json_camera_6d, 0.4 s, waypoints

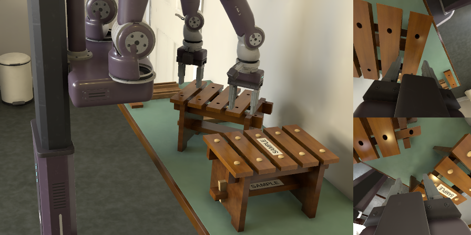R 200 -32 1495, -5 90 43, 91 22 -36, 56. L 48 -125 1738, -5 91 42, -91 -22 36, 56. Base. Camera 842, 5 -91 -42
{"right": {"position": [0.200, -0.032, 1.495], "rotation": [0.415, -0.369, 0.831, 0.908, 0.221, -0.356], "gripper": 0.056}, "left": {"position": [0.048, -0.125, 1.738], "rotation": [-0.413, 0.362, -0.836, -0.909, -0.217, 0.356], "gripper": 0.056}, "base": [0.000, 0.000, 0.000]}

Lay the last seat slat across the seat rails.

{"right": {"position": [0.200, -0.032, 1.495], "rotation": [0.415, -0.369, 0.832, 0.908, 0.222, -0.355], "gripper": 0.056}, "left": {"position": [-0.019, -0.173, 1.831], "rotation": [-0.248, 0.395, -0.885, -0.967, -0.155, 0.202], "gripper": 0.056}, "base": [0.000, 0.000, 0.000]}
